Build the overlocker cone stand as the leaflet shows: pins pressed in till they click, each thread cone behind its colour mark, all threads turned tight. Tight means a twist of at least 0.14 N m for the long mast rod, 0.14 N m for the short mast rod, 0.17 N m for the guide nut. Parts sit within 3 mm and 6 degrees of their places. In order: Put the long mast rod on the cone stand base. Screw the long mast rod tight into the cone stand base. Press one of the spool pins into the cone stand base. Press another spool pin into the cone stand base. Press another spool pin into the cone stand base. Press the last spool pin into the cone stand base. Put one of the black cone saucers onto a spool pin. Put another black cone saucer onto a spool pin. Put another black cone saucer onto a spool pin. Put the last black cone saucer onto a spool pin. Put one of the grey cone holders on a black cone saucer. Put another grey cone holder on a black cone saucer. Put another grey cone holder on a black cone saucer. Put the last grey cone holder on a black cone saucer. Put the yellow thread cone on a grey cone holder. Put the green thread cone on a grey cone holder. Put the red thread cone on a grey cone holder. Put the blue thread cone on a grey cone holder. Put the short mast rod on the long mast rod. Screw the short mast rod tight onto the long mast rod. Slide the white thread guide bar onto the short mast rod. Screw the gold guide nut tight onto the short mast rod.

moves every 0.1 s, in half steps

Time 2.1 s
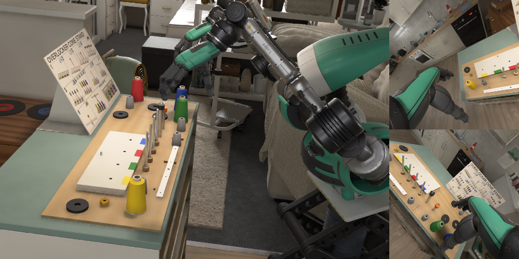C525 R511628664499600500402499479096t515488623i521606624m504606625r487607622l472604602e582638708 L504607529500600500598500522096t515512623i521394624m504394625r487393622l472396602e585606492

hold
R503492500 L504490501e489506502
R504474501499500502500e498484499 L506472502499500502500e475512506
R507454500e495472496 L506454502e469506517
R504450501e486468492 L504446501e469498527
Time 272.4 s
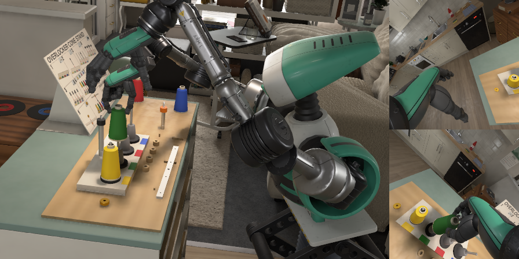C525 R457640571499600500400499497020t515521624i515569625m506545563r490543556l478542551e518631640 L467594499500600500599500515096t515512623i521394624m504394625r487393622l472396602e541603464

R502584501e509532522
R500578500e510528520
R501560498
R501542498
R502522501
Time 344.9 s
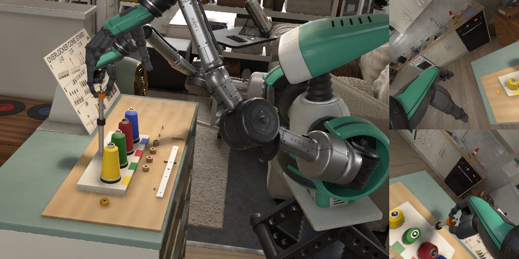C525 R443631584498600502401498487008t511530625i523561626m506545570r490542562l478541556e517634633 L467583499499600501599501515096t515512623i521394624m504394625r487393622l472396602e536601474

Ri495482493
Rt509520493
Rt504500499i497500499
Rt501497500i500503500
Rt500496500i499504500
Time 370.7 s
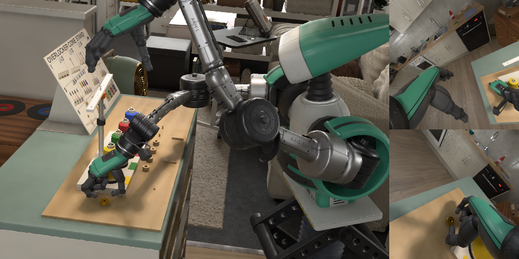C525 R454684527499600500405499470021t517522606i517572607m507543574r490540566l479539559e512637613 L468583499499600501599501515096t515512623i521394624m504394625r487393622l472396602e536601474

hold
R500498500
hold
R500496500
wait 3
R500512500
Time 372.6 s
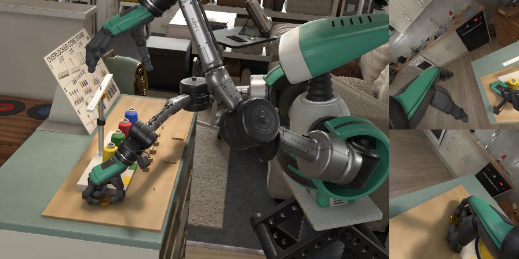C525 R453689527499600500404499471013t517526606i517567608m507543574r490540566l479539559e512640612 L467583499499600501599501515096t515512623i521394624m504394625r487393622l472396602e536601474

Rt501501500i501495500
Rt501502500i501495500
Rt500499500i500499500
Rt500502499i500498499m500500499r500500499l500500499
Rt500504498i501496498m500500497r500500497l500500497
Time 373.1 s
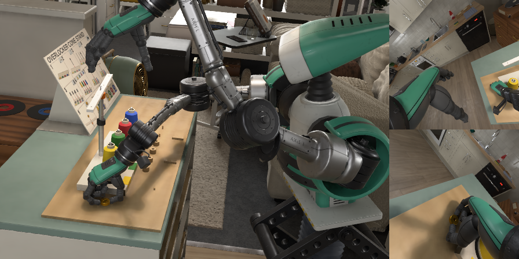C525 R453689527499600500404499471011t517527606i518563608m507543573r490540565l479539559e512640612 L467583499499600501599501515096t515512623i521394624m504394625r487393622l472396602e536601474

Rt500506498i501495497l501500497
R500484500m500500497r500500497
R500456500t500506498i501492497m500500497r500500497l501501498
R500430500i501493498m500500497l501500498e496466502
R502416501500502500500t500503499i500495499m500500497r500500497l500500498e496458499
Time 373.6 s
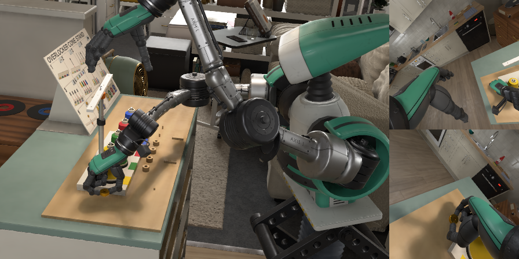C525 R453679527499600500404499471008t517529606i518563608m507543568r490540561l479539555e512636613 L467583499499600501599501515096t515512623i521394624m504394625r487393622l472396602e536601474

R502412501t500501499i500496499m500500497r500500497l500500498e496460495
R500410500r500501498e499462494
R500412500m500501498l500501499e499460492
R500412500500502500500m500501500r500502500
R500412500
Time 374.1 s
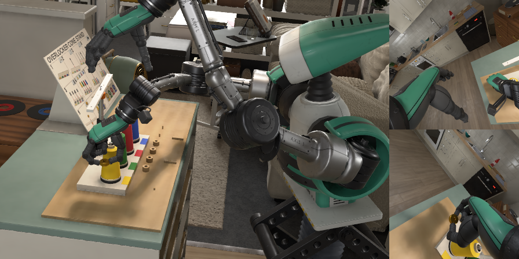C525 R453657527499600500404499472009t517529606i518563608m507544565r490541559l479540553e512626611 L467583499499600501599501515096t515512623i521394624m504394625r487393622l472396602e536601474

R500410500
R501412506
R498414516501502498500
R494420531e506460502
R490428546500502500500e508464519
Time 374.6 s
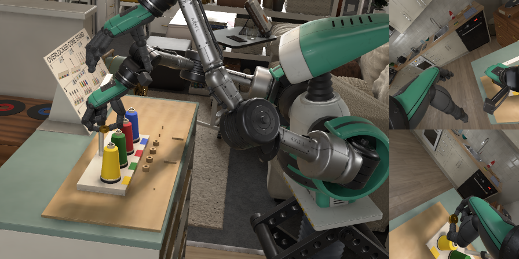C525 R453635531500600500404500473009t517529606i518563608m507544566r490542559l479540553e512616609 L467583499499600501599501515096t515512623i521394624m504394625r487393622l472396602e536601474

R486438565e511472538
R484450583500502500500e509486547
R482462597500502500500e512496560
R480476603500502500500e514500564
R478484604500502500500
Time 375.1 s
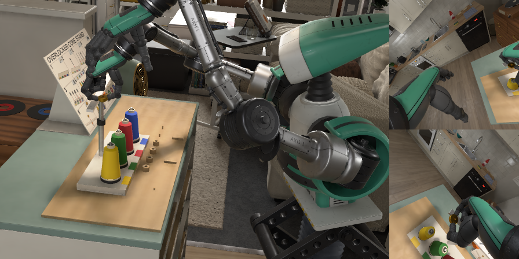C525 R448624554499600500403499475009t517529606i518563608m507544566r490542559l479540553e516613623 L467583499499600501599501515096t515512623i521394624m504394625r487393622l472396602e536601474

R478490604
R480494603
R480494603500502500500
R483498592
R487506573
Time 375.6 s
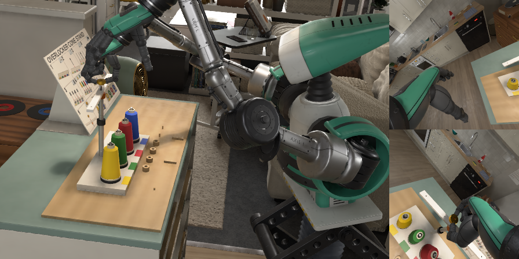C525 R443623580499600500403499476009t517529606i518563608m507544566r490542559l479540553e521616637 L468583499499600501599501515096t515512623i521394624m504394625r487393622l472396602e536601474

R490510546
R495504519
hold
hold
hold
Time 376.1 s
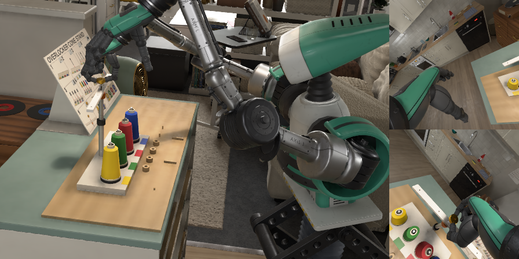C525 R442624584499600500403499476009t517529606i518563608m507544566r490542559l479540553e522617640 L467583499499600501599501515096t515512623i521394624m504394625r487393622l472396602e536601474

R500506503
R499512504t499501500i501495497
R499510504
hold
hold
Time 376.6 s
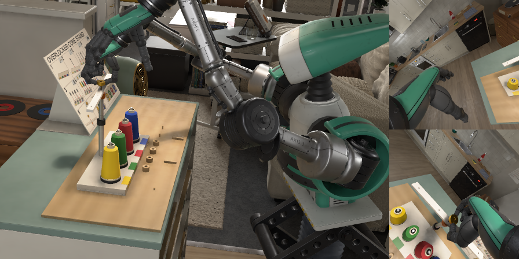C525 R442626585499600500403499476010t517529607i518563607m507544566r490542559l479540553e522618640 L467583499499600501599501515096t515512623i521394624m504394625r487393622l472396602e536601474

hold
R500500500
R500506500e502498504
R500508500e504498505
R500508500
R500506500
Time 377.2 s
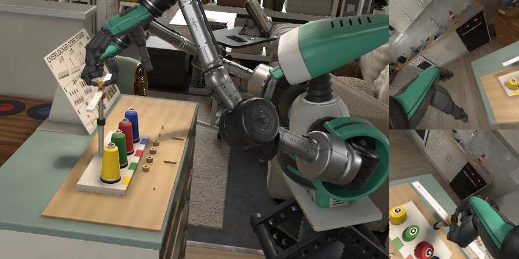C525 R442628585499600500403499476009t517529607i518562607m507544566r490542559l479540553e523618641 L467582499499600501599501515096t515512623i521394624m504394625r487393622l472396602e536601474

R502510501
R500510500
R501508498t500502498
R500498500
Rt501502499m500500499r499500499l500501500
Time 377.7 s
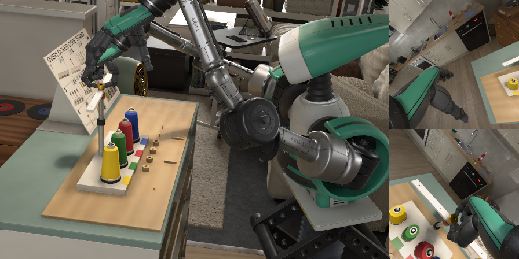C525 R442629585499600500403499476008t516529606i518562606m507544566r490542559l479540553e523619642 L468583499499600501599501515096t515512623i521394624m504394625r487393622l472396602e536601474

R500498497l500501499
Rm500500498r500501498
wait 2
Rt501508497i501492497
Rt501503499i501499499m500500502r500499501l500500501
Rt500497500i500505500m500500503r500499502l500500502
Rt499497500i502505500m500500503r500499503
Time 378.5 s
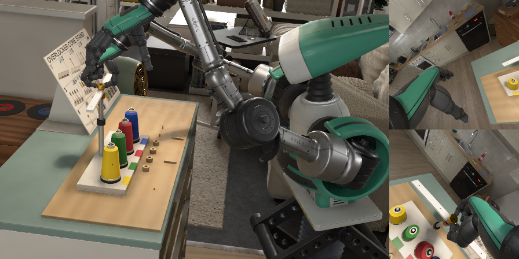C525 R442629585499600500403499476011t517528607i518564607m507544566r490542558l478541553e523619642 L468583499499600500599501515096t515512623i521394624m504394625r487393622l472396602e536601474

Rt495498500i505502500m500500503r500500503l501499502
Rt491501500i509499500l501499502
Rt489502500i509496500m500500502r500500502
Rt493503500i506496500l500500501
Rt499506499i500494499m500500501l500500501
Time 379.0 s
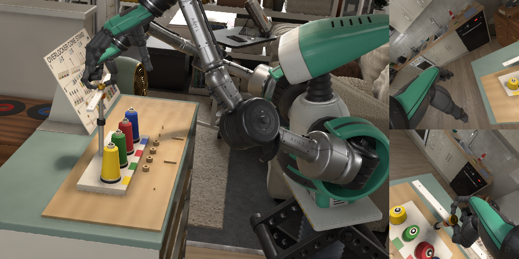C525 R442629585499600500403499476008t505529607i529562607m507544569r490542562l479540556e523619641 L468583499499600501599501515096t515512623i521394624m504394625r487393622l472396602e536601474

Rt505510498i496491497m500500501r500500501
Rt507511497i495490496l500500501
Rt507507498i495493497m500500501
Rt507506498
Rt508505497i495493496
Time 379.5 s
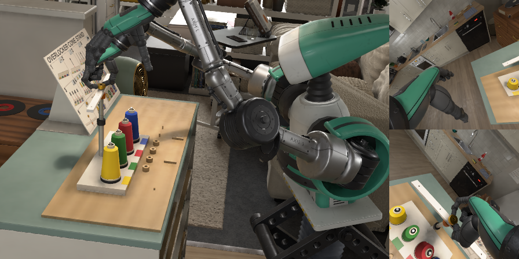C525 R442629585499600500403499476004t509533607i526560607m507544570r490542563l478540557e523619641 L467583499499600501599501515096t515512623i521394624m504394625r487393622l472396602e536601474

Rt508506497i496493496r500500501
Rt508506497i496493496m500500501
Rt508506496i496493496
Rt508506496i496493496
hold
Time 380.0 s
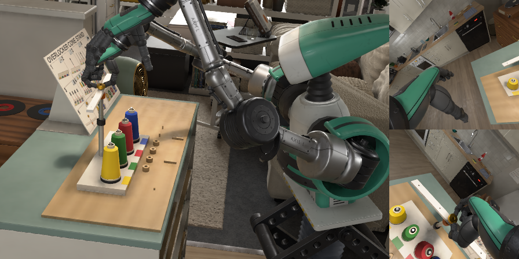C525 R442629585499600500403499476006t516532607i519562607m507544571r490542563l478540557e523619642 L468583499499600500599501515096t515512623i521394624m504394625r487393622l472396602e536601474

hold
Rt502497500i500502500
Rt502496499i500505500
Rt501496500
Rt497498500i503503500
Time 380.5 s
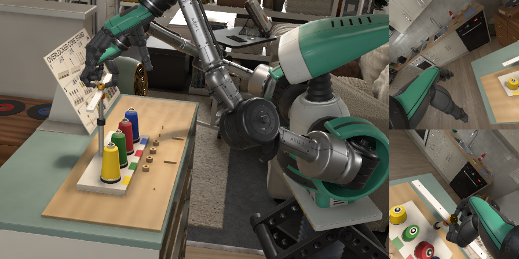C525 R442629585499600500403499476013t518527607i518566607m507544571r490542563l478540557e523619642 L468583499499600501599501515096t515512623i521394624m504394625r487393622l472396602e536601474

Rt491500500i507499500l500500501
Rt488502500i510497500
Rt490503500i508495500
Rt497505499i503494499
Rt503508498i498492497
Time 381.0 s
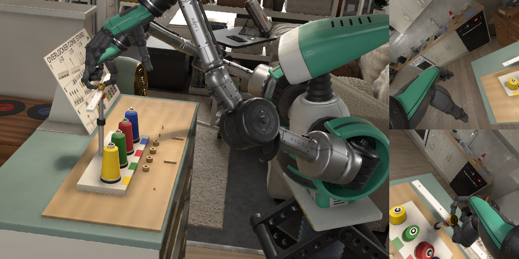C525 R442629585499600500403499476006t506531607i529560607m507544571r490542564l478540558e523619641 L467583499499600501599501515096t515512623i521394624m504394625r487393622l472396602e536601474

Rt506511497i495491496
Rt507508498
Ri495493497
Rt507506498
Rt508506497i495493496
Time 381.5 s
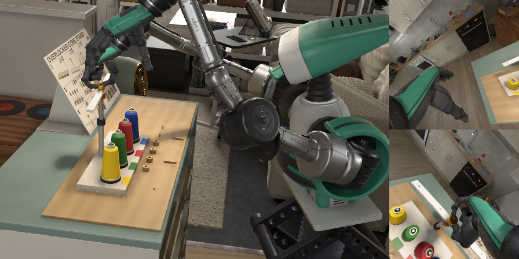C525 R442629585499600500403499476004t509533607i526560607m507544571r490542564l478540558e523619641 L467583499499600501599501515096t515512623i521394624m504394625r487393622l472396602e536601474

Rt508506497i495493496
Rt508506496i495493496
Rt508506496i496493496
Rt507507496
Rt506507496
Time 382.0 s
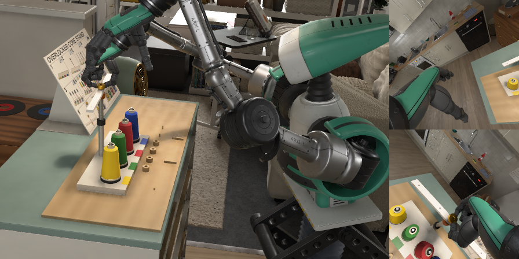C525 R442629585499600500403499476006t516532607i518561607m507544571r490542564l478540558e523619642 L468583499499600500599501515096t515512623i521394624m504394625r487393622l472396602e536601474

Rt502498500i499501500
Rt502497499i499504500
Rt501496499i499505500
Rt499497499i501503499
Rt494499500i506501500
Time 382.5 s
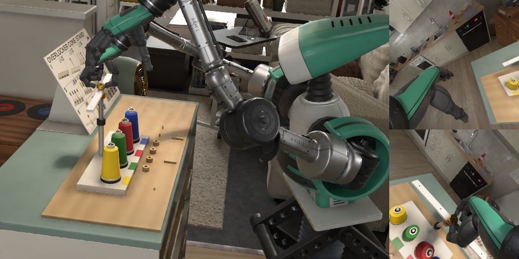C525 R442629585499600500403499476013t516527607i518566607m507544571r490542564l478540558e523619641 L468583499499600501599501515096t515512623i521394624m504394625r487393622l472396602e536601474

Rt490502500i510498500
Rt489503500i511496500
Rt494504500i506495500
Rt500507499i499493498
Rt505510498i495490497
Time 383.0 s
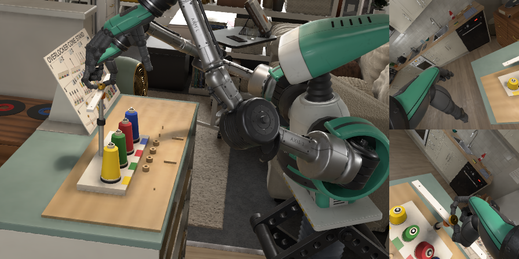C525 R442629585499600500403499476005t506532607i528560606m507544571r490542564l478540558e523619641 L467583499499600501599501515096t515512623i521394624m504394625r487393622l472396602e536601474

Rt506510498i494491497
Rt507507498
hold
Rt508506497i496493496
Rt508506497i496493496
